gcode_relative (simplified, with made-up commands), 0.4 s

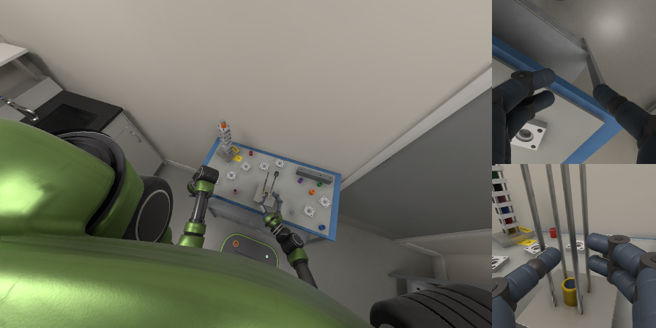R 384 2 117, 92 38 0, 38 -92 0, 23, tips 0 -21 145, 12 20 146, -12 20 146. L 283 339 58, 0 0 -100, -50 87 0, 35, tips 0 27 145, 12 -25 147, -12 -25 147. Base. Camera 93 23 910, 46 17 -87, 34 -94 0

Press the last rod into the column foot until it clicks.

T1 G91 G1 X-0.4 Y-0.1 Z74.5 A0.1 B-0.4 C0.0 S23.8
T2 G91 G1 X0.0 Y0.0 Z0.0 A0.0 B0.0 C0.0 S35.5
